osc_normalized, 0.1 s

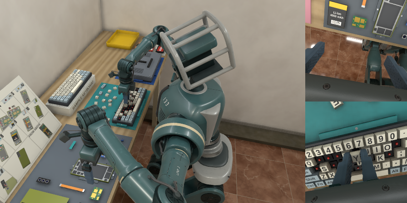R 359 -181 48, 0 0 -100, -1 -100 0, 18. L 289 344 205, 0 0 -100, 0 -100 0, 110. Base. Camera 35 795 887, 14 -76 -64, -97 -22 4

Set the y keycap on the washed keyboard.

[0.000, 0.000, -0.008, 0.000, 0.000, 0.000, 0.75, 0.000, 0.000, 0.000, 0.000, 0.000, 0.000, -1.00, 0.000, 0.000, 0.000]
